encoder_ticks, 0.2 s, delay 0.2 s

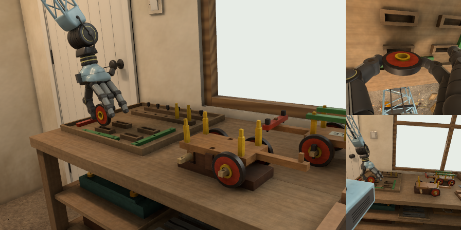R joints -41 46 -25 114 13 26 92, 622 157 904, 4 -20 -98, 15 -97 20, 77, tips 0 -54 176, 30 99 175, 0 47 178, -30 98 175. Torso joints 603. Camera 123 -890 1181, 60 76 -26, 77 -63 -6
1584,2567,1768,3346,2200,2346,3090,77,0,-54,176,30,99,175,0,47,178,-30,98,175,603

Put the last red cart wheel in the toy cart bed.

1575,2498,1719,3381,2164,2379,3076,63,0,-34,174,30,95,176,0,19,173,-30,94,177,603
